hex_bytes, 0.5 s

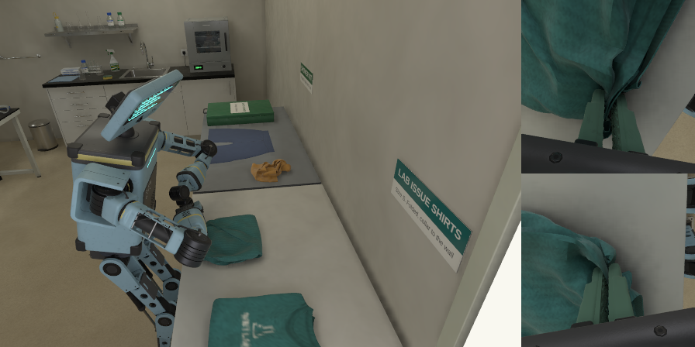R -297 1013 1093, 15 99 4, -98 15 -13, 4. L -327 1022 1272, 34 94 -1, -91 33 -25, 10. Base. Camera 1042, -2 50 87, 100 3 0

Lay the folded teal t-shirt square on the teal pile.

8057ED7AB800800800FFF8047D07997BC7F3816F53800800800
